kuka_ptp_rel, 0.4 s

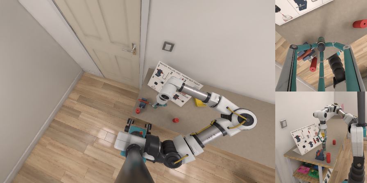R joints 127 46 -105 124 -70 84 57, 378 -108 152, 0 1 -100, -95 -30 0, 29, tips 0 -21 199, 20 11 199, -15 12 199. Torso joints 247. Base. Camera 148 7 944, 35 10 -93, 26 -97 0

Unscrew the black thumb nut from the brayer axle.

PTP_REL {A1 4.80, A2 -0.92, A3 -5.61, A4 0.36, A5 1.72, A6 -3.52, A7 46.47}
GRIP(26.3)
SET_middle({middle_x 0.9, middle_y -1.0, middle_z -0.1})
